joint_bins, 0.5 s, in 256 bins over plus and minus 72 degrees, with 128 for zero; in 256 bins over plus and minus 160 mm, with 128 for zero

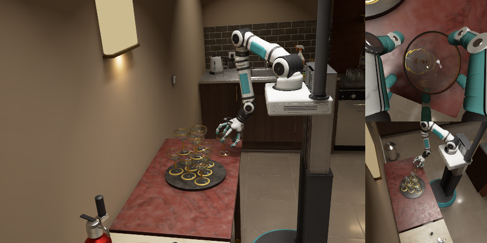R joints 48 63 130 -36 -46 95, 395 -210 107, 59 -2 -81, -28 -94 -18, 112, tips 0 -64 147, 61 -20 146, 38 52 147, -37 52 147, -60 -19 147. Torso joints 981. Camera 247 1717 954, 20 -92 -35, -98 -18 -8

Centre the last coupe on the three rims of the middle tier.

128 128 128 128 128 128 135 128 141 128 120 131 128 120 117 128 134 121 128 139 132 128 128
